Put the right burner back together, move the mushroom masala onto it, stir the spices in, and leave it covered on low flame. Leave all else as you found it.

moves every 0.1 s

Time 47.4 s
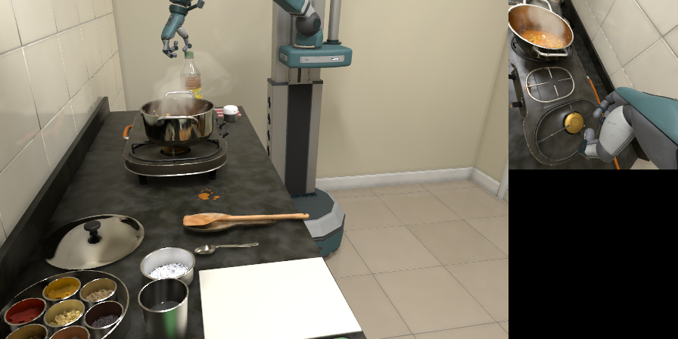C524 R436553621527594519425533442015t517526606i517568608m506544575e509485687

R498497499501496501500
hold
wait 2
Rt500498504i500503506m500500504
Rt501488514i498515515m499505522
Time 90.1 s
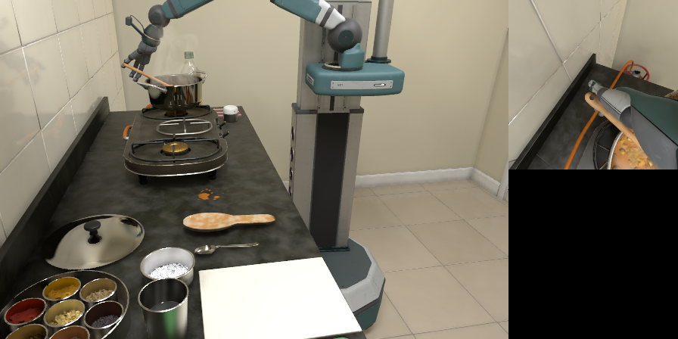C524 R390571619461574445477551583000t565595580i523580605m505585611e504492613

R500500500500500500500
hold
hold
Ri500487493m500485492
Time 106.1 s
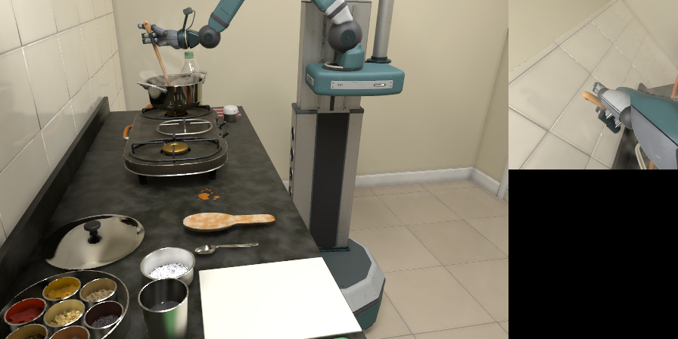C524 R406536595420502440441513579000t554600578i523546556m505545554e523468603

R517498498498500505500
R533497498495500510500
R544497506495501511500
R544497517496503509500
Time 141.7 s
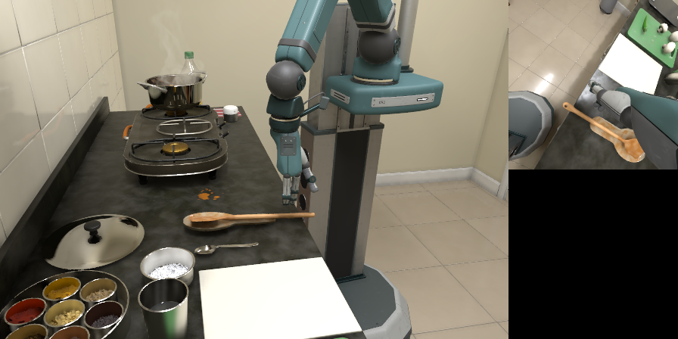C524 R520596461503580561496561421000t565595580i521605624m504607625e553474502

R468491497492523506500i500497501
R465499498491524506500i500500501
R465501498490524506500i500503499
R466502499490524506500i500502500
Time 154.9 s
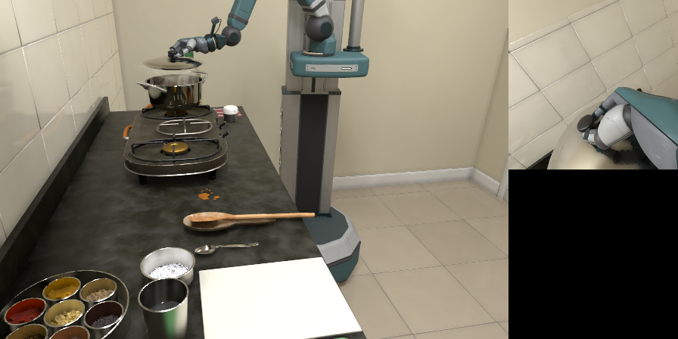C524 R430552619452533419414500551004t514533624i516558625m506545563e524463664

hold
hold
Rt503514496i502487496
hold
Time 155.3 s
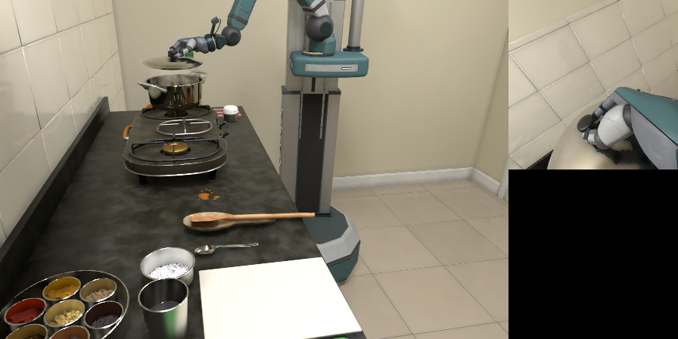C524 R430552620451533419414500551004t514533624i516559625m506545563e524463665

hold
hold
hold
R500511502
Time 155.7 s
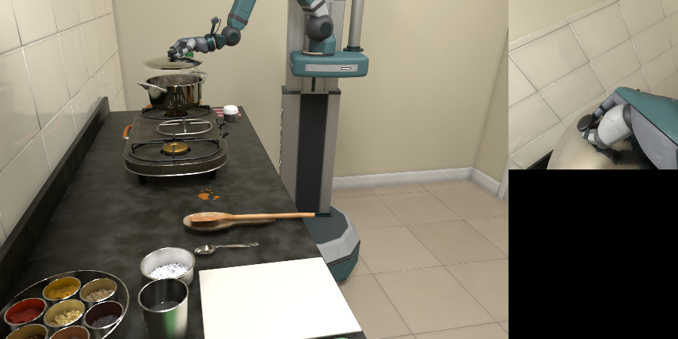C524 R430552620451533419414500552003t515534624i516559625m506545563e524463665

R499523504499501500500
R499529505498501500500
R499527505498501500500
R500521504499501500500
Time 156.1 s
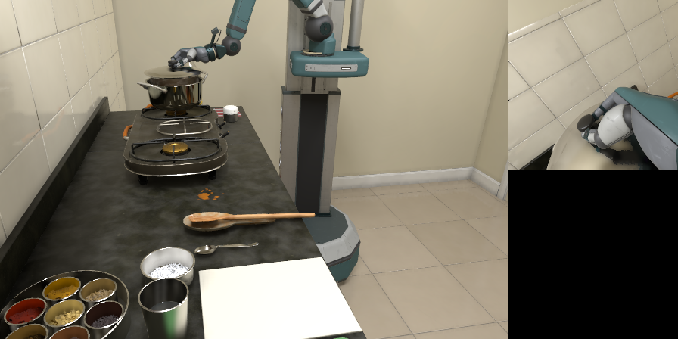C524 R430562622450531419415501553003t515534624i516559625m506545563e516469662

R500515502
R500512501
R500510500
R500506500
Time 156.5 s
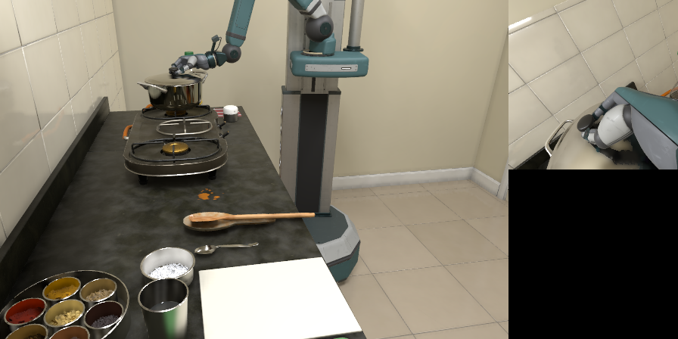C524 R429568622450531419415501553003t515534624i516559625m506545563e512473661

R500502500
hold
hold
Rt501507498i501493498
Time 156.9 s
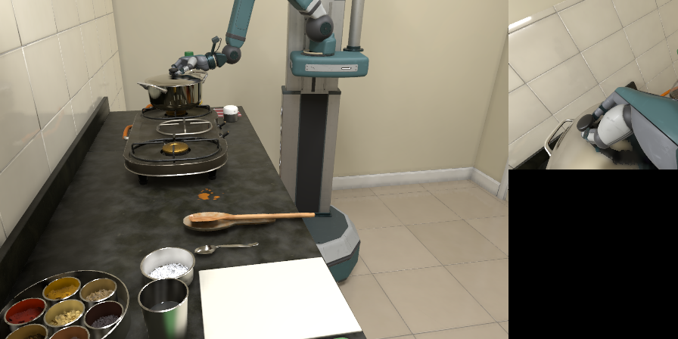C524 R429568622450531419415501553003t516534624i516559625m506545563e512473661

Rt499500500i499500500
Rt500498500i500502500
Rt500496500i500504500
Rt500489500i500512500m500500502
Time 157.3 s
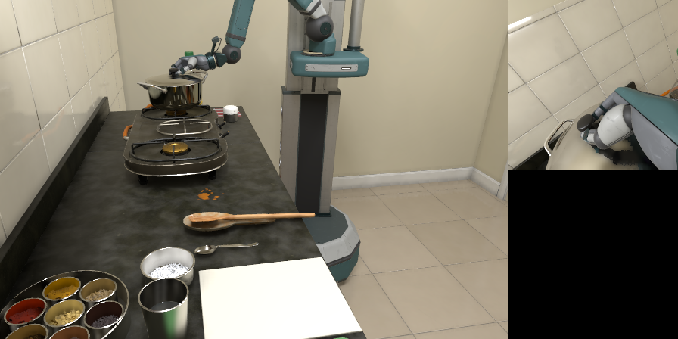C524 R429568622450531419415501553006t516532624i516561625m506545563e512473661

Rt499478500i499522499m500498506
Rt499477499i499523498m500499505
Rt500489500i500519498m500499509
Rt500499500i500505500m500500509
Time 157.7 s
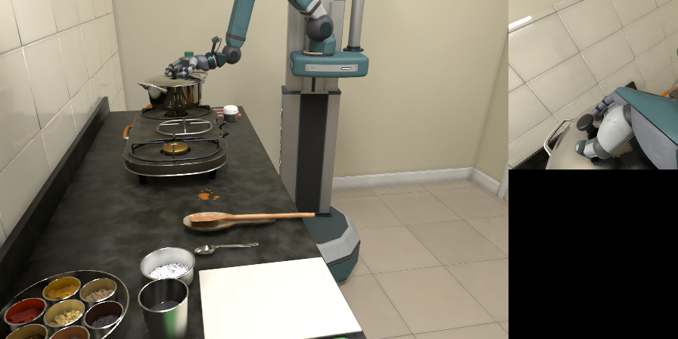C524 R429569622450531419415501553039t515510624i515584624m506544569e512473661

Ri500496501m500500510
Ri500493501m500501507
hold
Rt500501500
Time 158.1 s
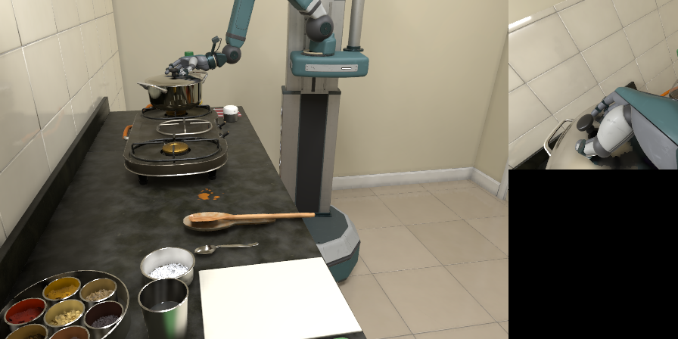C524 R429568622450531419415501553034t515514624i515581625m506544578e512473661

Rm500500502
Rm500500501
hold
hold
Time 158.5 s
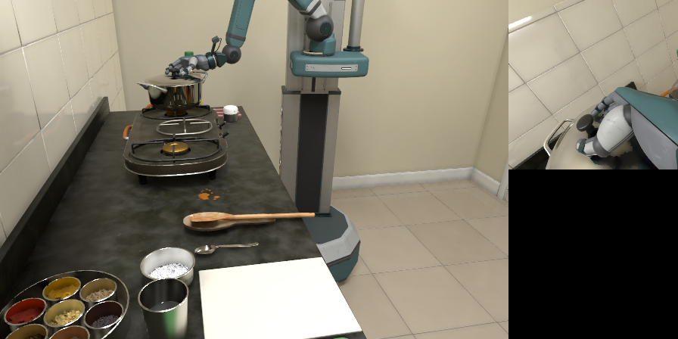C524 R429568623450531420415501553032t515514624i515580625m506543579e512473661

R506493509499501500500m499500499
R513483517500502500500m499500498
R518468515m500500495
R521461504502499501500
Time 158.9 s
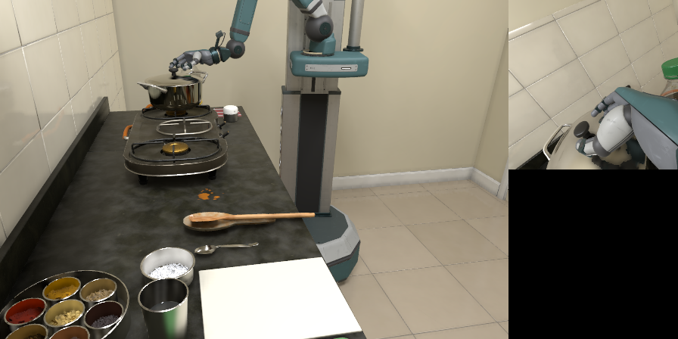C524 R434562627448531421417501555032t515514624i515580625m505544577e518467665

R529467489506494503500m501500498
R538479477510490505500m500500499
R542490470512487506500
R541496467512486507500
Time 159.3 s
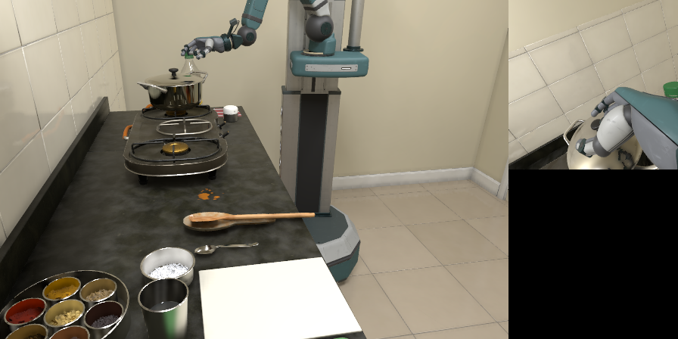C524 R448552620455538419411490544032t515514624i515580625m506544575e532458666

R539501465512486507500
R536505463511486508500
R533508462511486509500
R531510462510486509500
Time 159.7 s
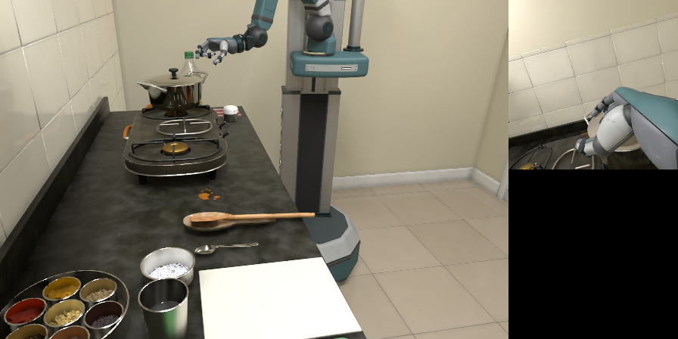C524 R462554606466548419406474524032t515514624i515580625m506544574e535458661

R527509466508488507500
R521507473506490506500
R513504484
hold
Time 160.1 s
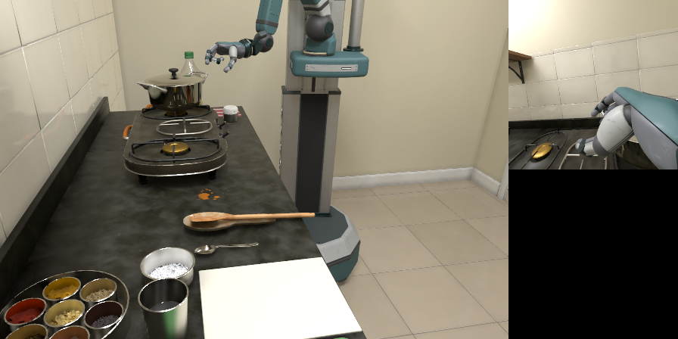C524 R471557596472553420407464508032t515514624i515580625m506544574e535459656

hold
R500499499500500500500
hold
hold
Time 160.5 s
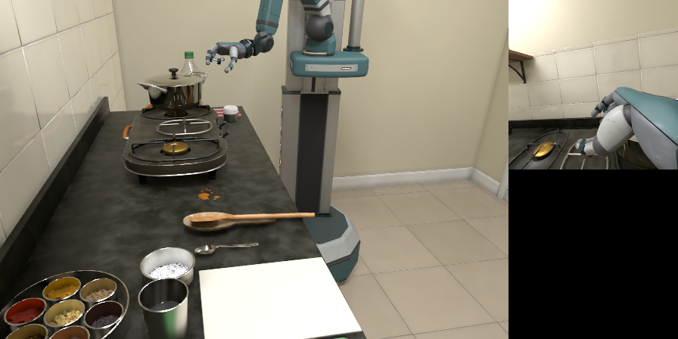C524 R471557595473553419407464508032t515514624i515580625m506544574e535459656

Rt500497501i500503501m500500504
Rt500489501i502511501m499501520
Rt500480501i504520501m498522542
Rt500477499i505521499m498555546
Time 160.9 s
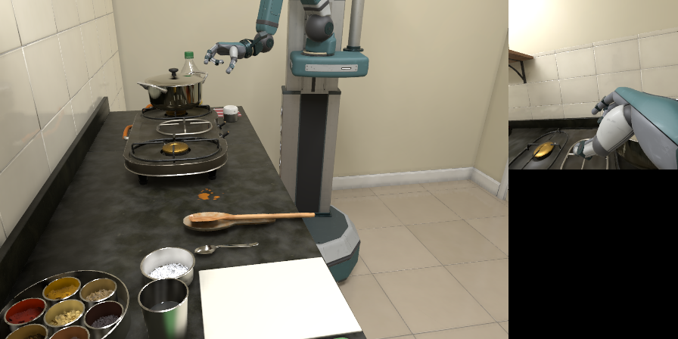C524 R471557595473553419407464508048t515505626i517591626m505545595e535459656

Ri503512499m499554531
Rt500492498i502506498m500539510
Ri501503499m500520500
hold
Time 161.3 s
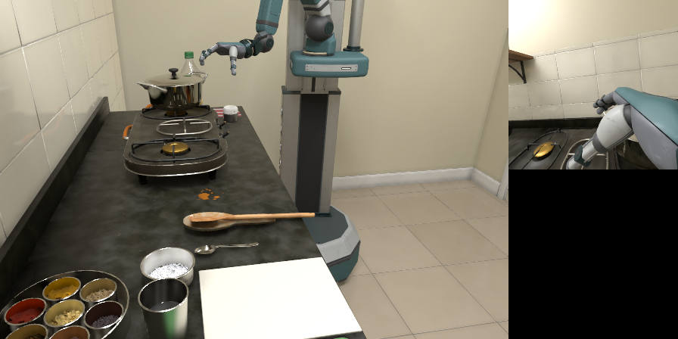C524 R471557595473553419407464508096t515489623i520605624m504600626e535459656

hold
R506509500503498504500t500505501i500494501m500495499
R512519499506496509500t500516501i500485501m500489499
R517526498507495512500i500485501m500488500
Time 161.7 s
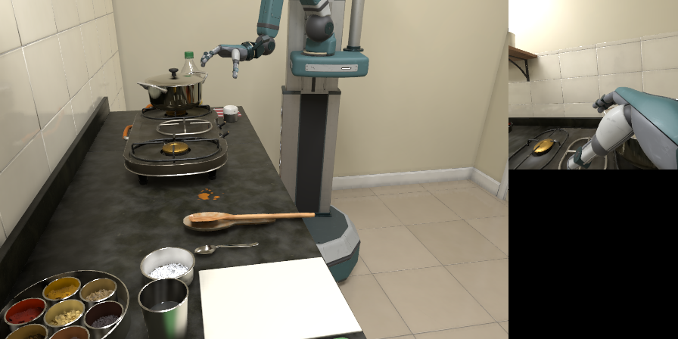C524 R473561596472554421409459504091t515494624i521599625m504600625e532462653

R519529498508494514500t500512500i500488500m500487500
R520532498508494515500t500511500i500489500m500487501
R519533498508494515500t500513500i500488500m500488500
R515535498507495514500t500513500i500488500m500488500
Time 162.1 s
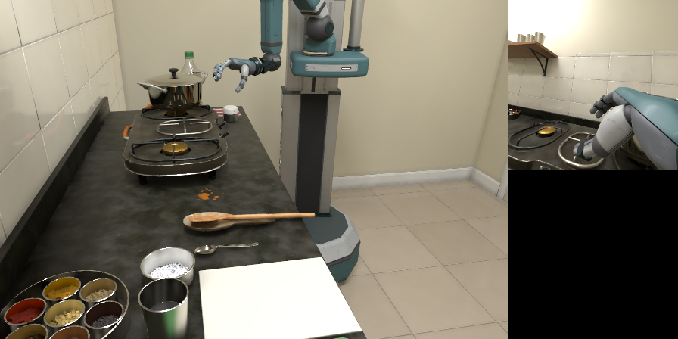C524 R481573595467557425419441491059t515510625i521583625m504585626e522474642

R512536498506496512500t500511500i500488500m500488500
R508536498505497510500t500509500i500493500m500488500
R504535499504498509500t500503500i500495500m500495500
R502532500504499508500t500503500i500497500m500496500
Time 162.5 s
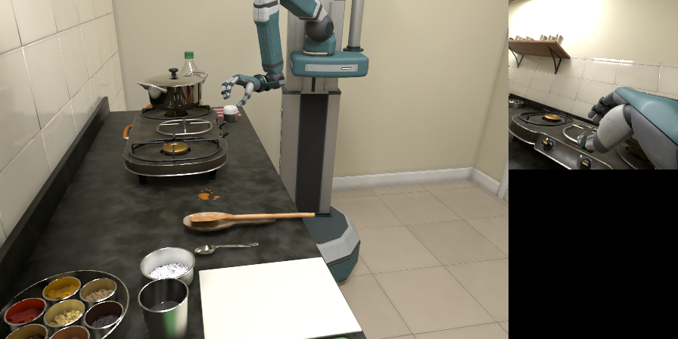C524 R484588595460557428430431483035t515521625i521572625m504571625e513491631

R501527500503499506500t500499500i500499500m500499500
R501516500t500506499i500495499m500497499
Rt500503500i500499500m500499500
R500500500500500500500t500507499i500495499m500497499
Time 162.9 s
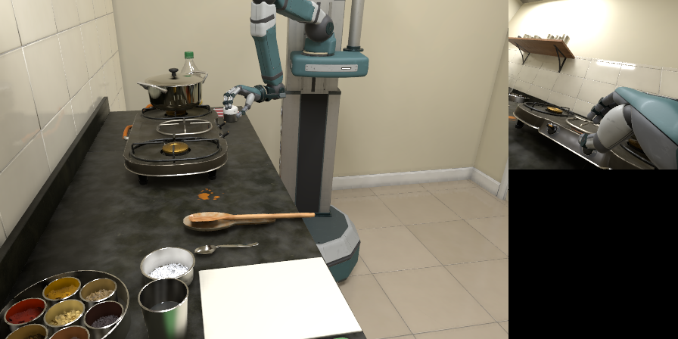C524 R484595595458557430434427481029t515525624i521568625m504569625e510500628

Rt500499500i500501500m500501500
R499501499t500499500m500500501
R494510498498501502500m500501501
R489519498496501505500
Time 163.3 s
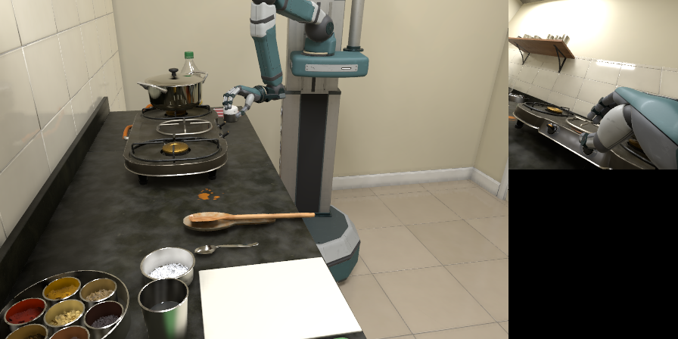C524 R483597594457556429435427482029t515525624i521569625m504570626e510502628

R486523498495502506500
R486520498495502505500
R487516498496502504500
R489512498497501504500
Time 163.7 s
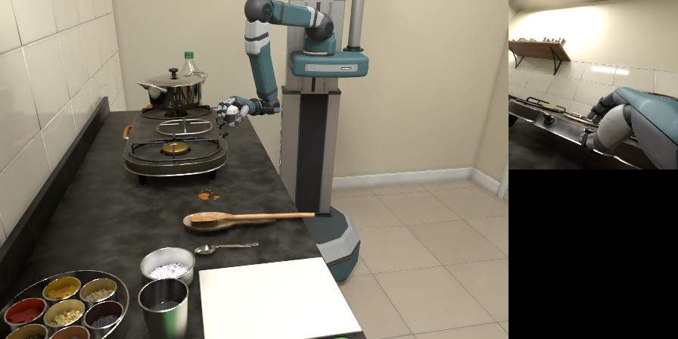C524 R477604593451548427440421488030t515525624i521569625m504570626e505516626

R493507499498501502500
R497502500
hold
hold
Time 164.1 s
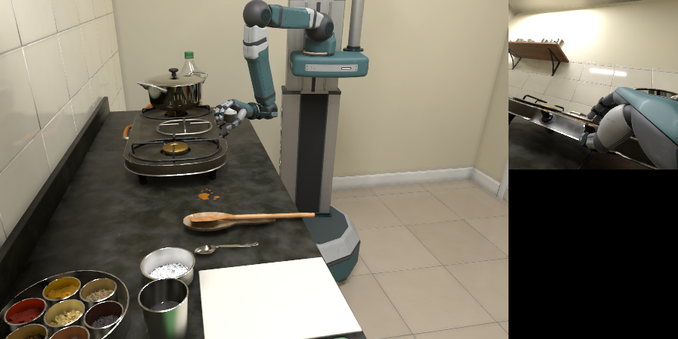C524 R476606593450546426441420490030t515525624i521569625m504570626e504519626

Rt500505500i500496500m500494499
hold
R500500500
Rt500504500i500496500m500495500
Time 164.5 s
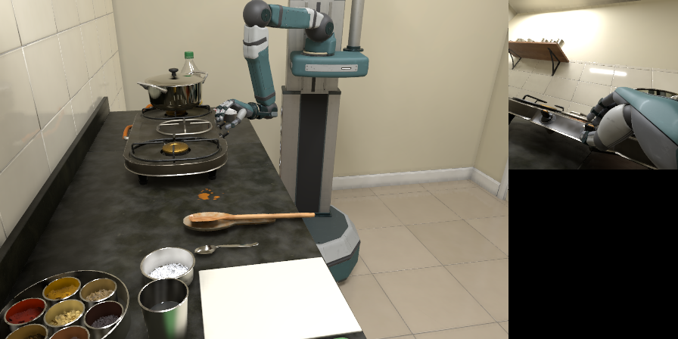C524 R476606593450546426441420490021t515529624i521565625m504564625e504519626

Rt500503500
Rt500503500i500496500m500496500
Rt500504500i500496500m500498500
Rt500504500i501496500m500501500
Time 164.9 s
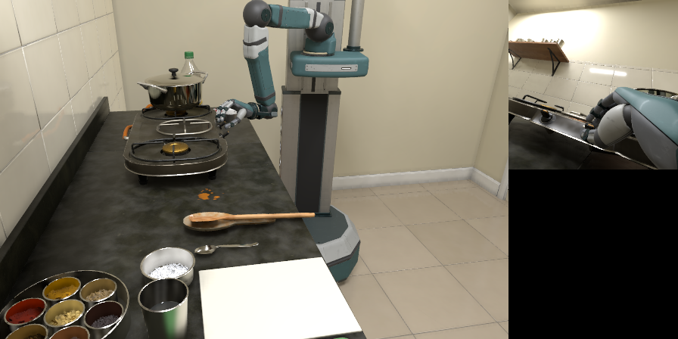C524 R476606593450546426441420490014t515532624i521561625m504561625e504519626

Rt500504500i501496500
Rt500504500i500496500
Rt500504500i500496500
Rt500504500i500496500
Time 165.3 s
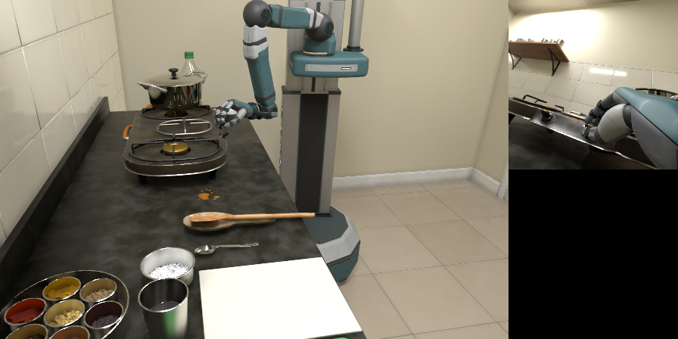C524 R476606593450546427441420490009t515536624i521558625m504562625e504519626

Rt500505498i500497499m500498499
Rt502517493i499489495m500494497
Rt503527487i498482491m500490496
Rt504529486i498481491m501490496
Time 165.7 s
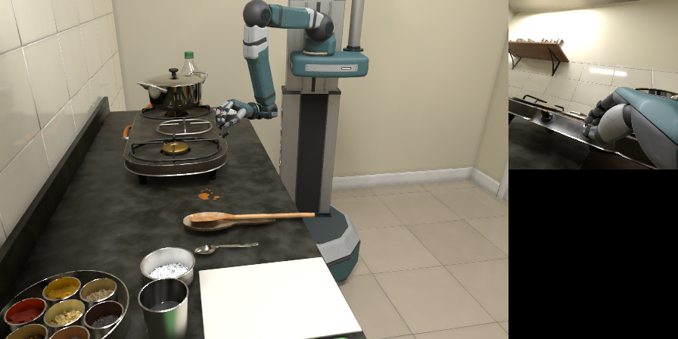C524 R475606593450546426441420490005t515538624i521556625m504561624e504519626

hold
R500500500500500500500m501489496
Rt504529486i503481491m500495498
hold
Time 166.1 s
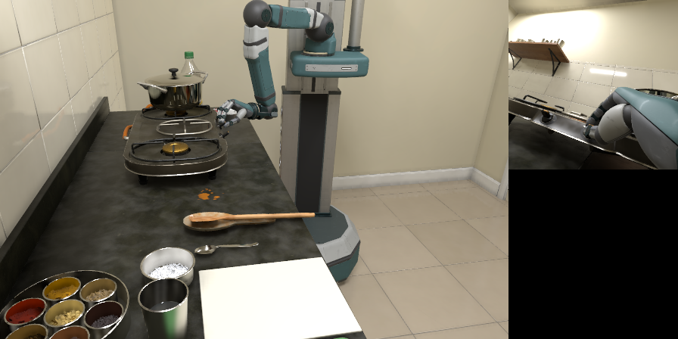C524 R476606593450545426442419490002t515539624i517555624m505557623e504519626

hold
R500499500506500503500
R500499499512501506500
R501498498518500508500
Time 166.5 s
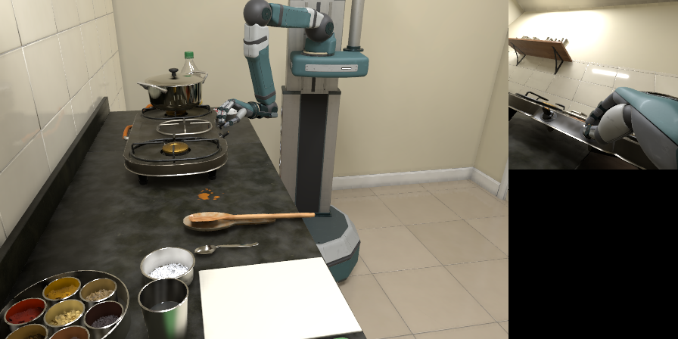C524 R476606593448549430445418484002t516539624i519556625m504556623e505517626

R501498498523500510500
R501498497525499511500
R501499497526498512500t501529485i501480490m500498499
R502500497526497512500
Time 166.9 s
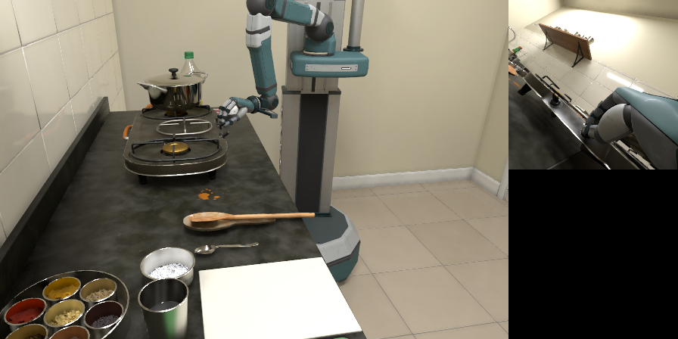C524 R476606593440561448457421457002t518539624i519557625m504554622e508508626

R502500497526496512500i501479490m500501501
R501500497526496512500
R501501497526495512500
R501501497525494512500t498527487i500479491m500496498
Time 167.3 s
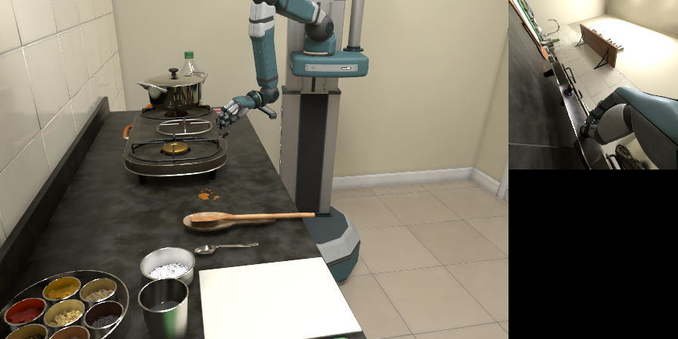C524 R476606593431565468472435429002t518539624i520557625m504555623e511500627

R501502497525493513500
R501502497525493513500
R501502498524492513500
R501503498524491513500
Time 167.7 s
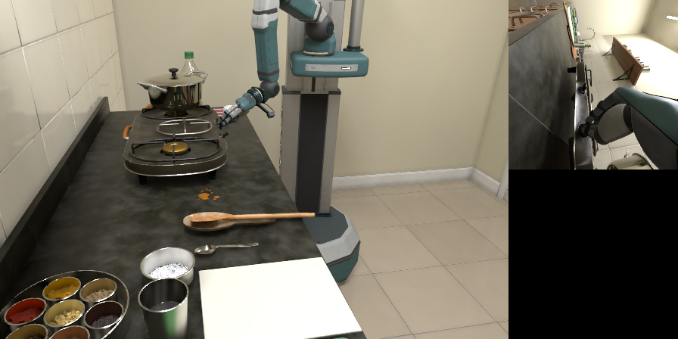C524 R476606592422561482490460409001t518539624i520557625m504554622e515494627

R501503498524491513500t498528486
R500503499525490512500
R500503499525490510500
R500503499526489508500
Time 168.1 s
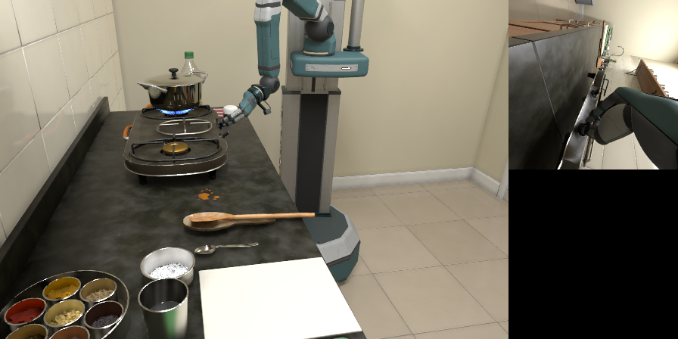C524 R476606592415552490507492401001t518539624i520557625m504554622e518489628

R500502500526489506500
R499502500526488503500t497528486i500479490m500498499
R499502500526488501500
R499501500526488499500
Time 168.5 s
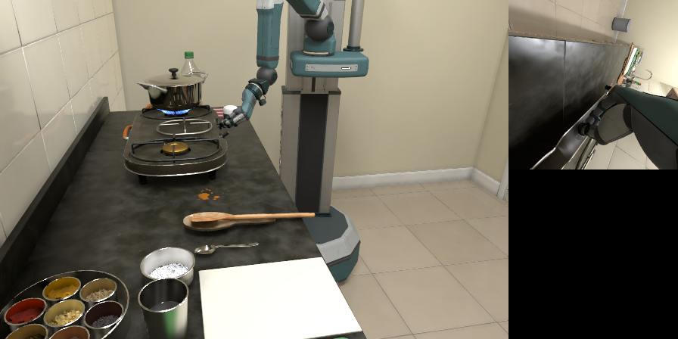C524 R476606592414550494522528407001t517539624i519557625m504553622e523482631

R498500500526487498500
R498500501525486499500
R498500501523484500500t496529485m500500499
R498500501521483500500
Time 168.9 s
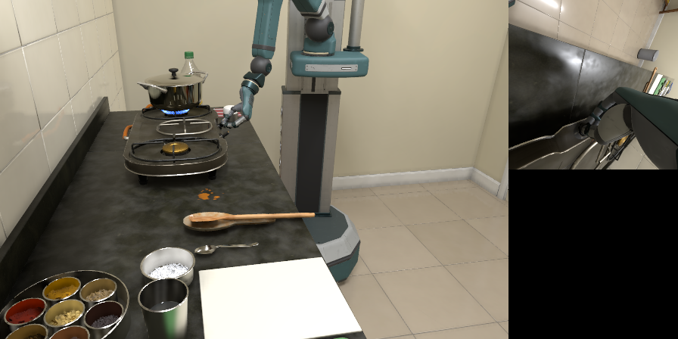C524 R476606592416553494540556427001t517538624i519557625m504553622e526476634

R498500501519484499500
R498500501515487499500
R498500501511490499500t495528486m500499501
R499500501506494500500
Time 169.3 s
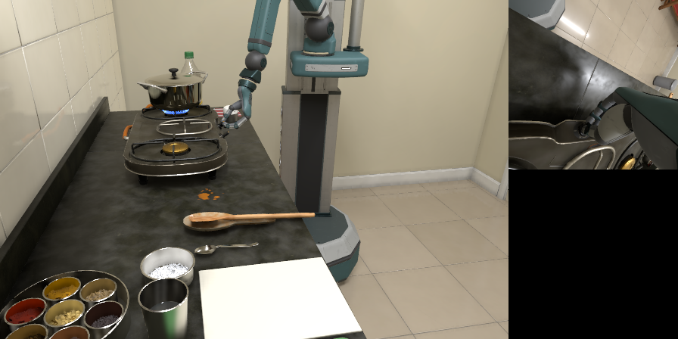C524 R476606592418556490552569450002t517539624i519557625m504554622e527475635

hold
R499501500
hold
Rt497521491i501482492m500499499
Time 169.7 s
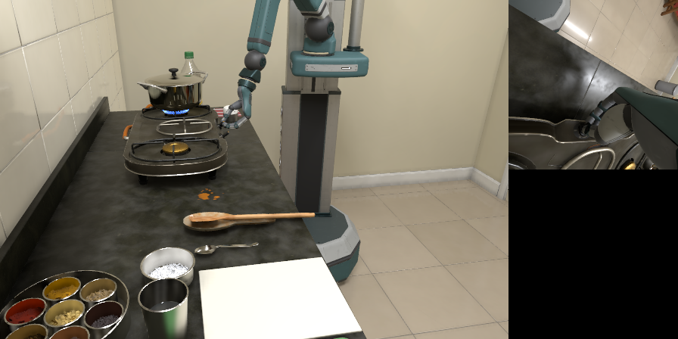C524 R476606593418556490553569452002t517539624i519557625m504554623e527475635

Rt498507497i501494498
Rt500499500i499501500m500501500
Rt500497500i498503500m500504501
Rt499496500i499505500m500506501
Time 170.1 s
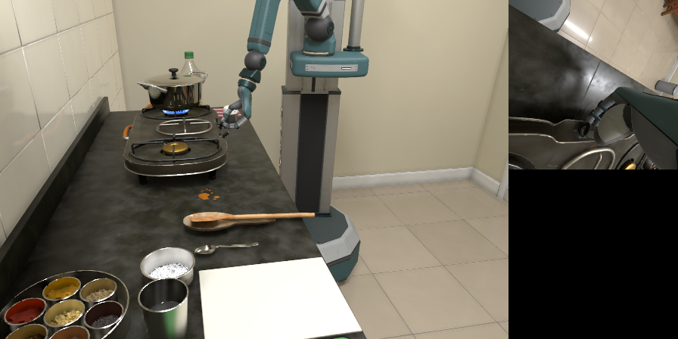C524 R476606592418556490553569452005t518536624i519559625m504555623e527475635

Rt498489500i500511500m500511502
Rt498489500i501509500
Rt498493500i502505500m500507501
Rm500503501
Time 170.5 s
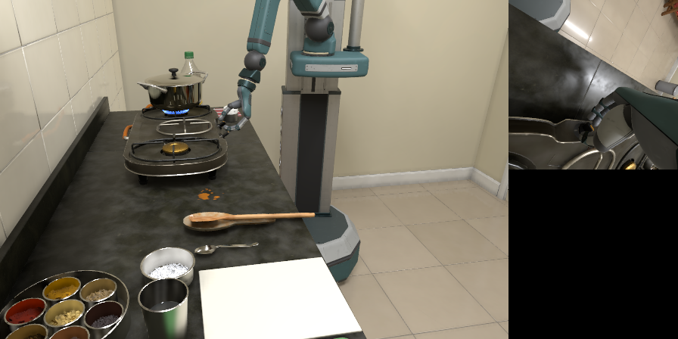C524 R476606592418556490553570452024t516527624i519568625m504565624e527475635

hold
hold
Rm500501500
hold
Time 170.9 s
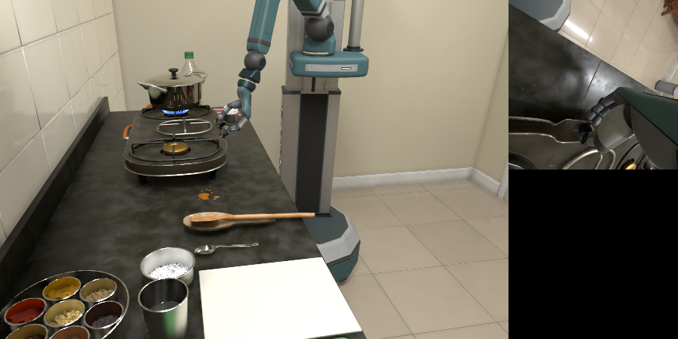C524 R476606592418556490553570452026t515526624i521568625m504567625e527475635

hold
R508492502500499500500t500488500i500512500m500513500
R516483504500498500500t500476501i500524501m500519501
R521471504500497500500t500469501i500534500m500534500
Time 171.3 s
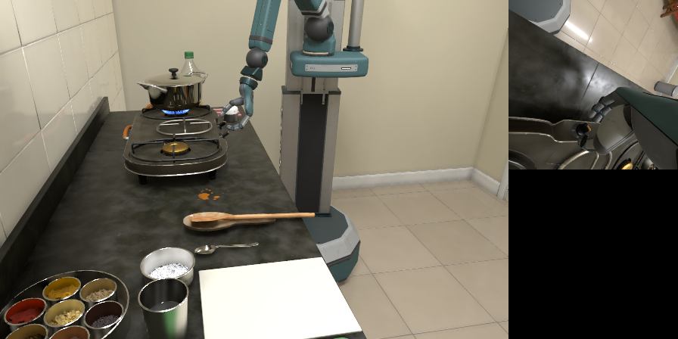C524 R479603593418556488554570453046t515517625i521578626m504577626e530472637

R520463504500497500500t501474499m500529499
R518455503500498499500t500482498m500520499
R518452503499500499500i500505498
R519453501495506497500
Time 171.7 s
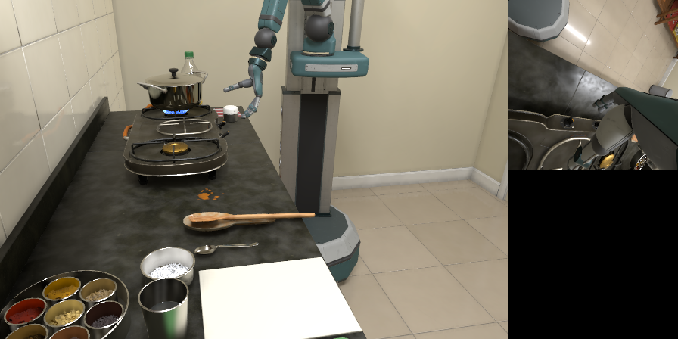C524 R487586594419556486556569454096t515489623i521604625m504606625e542460648

R520459500490512495500
R519466498487516494500
R518472498485518492500
R516475497485518492500
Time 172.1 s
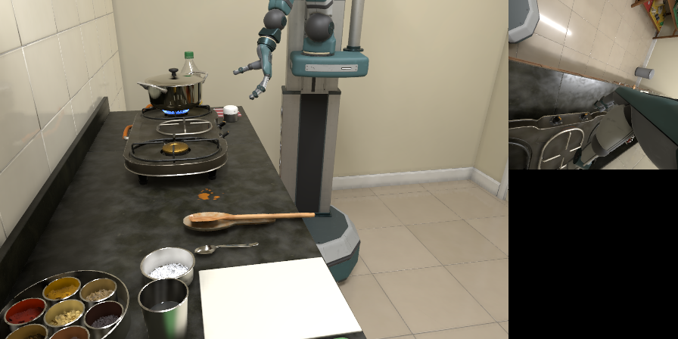C524 R495571594421561492549555432096t515488623i521602626m504606625e553453660

R515478498487516492500
R512482498489513493500
R509488499492509495500
R504494499496505497500
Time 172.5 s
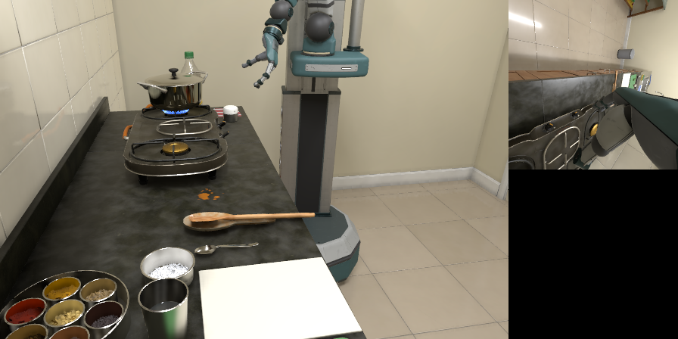C524 R500564594426567497539538416096t515488623i521601626m504606625e559450667

R501498499
R500500499500500500500
hold
hold
